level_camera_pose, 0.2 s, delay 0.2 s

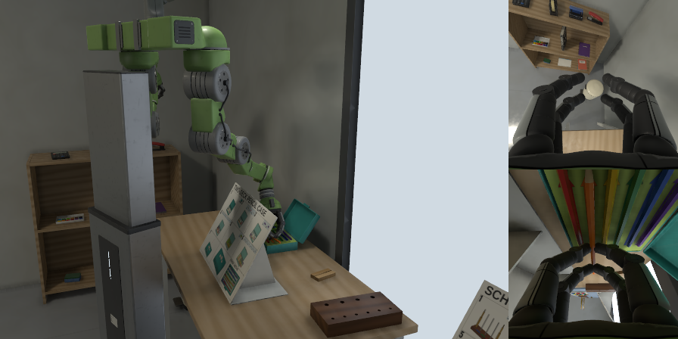R 77 666 1629, 16 85 -50, 95 0 31, 2, tips 18 -9 146, 18 8 146, -18 6 145, -18 -6 145. L -481 168 2155, -11 67 73, 90 -25 36, 25, tips 18 21 147, 18 -20 147, -18 -20 147, -18 20 147. Base. Camera 1489, 0 24 97, 100 0 0
R519667657516585450595500531002t500500500i500500500m500500500r500500500 L380542789489567573590475536025t500500500i500500500m500500500r500500500 B500500500

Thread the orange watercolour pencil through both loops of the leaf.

R518666660516586451595500532000t500509496i500487493m500488494r500512494
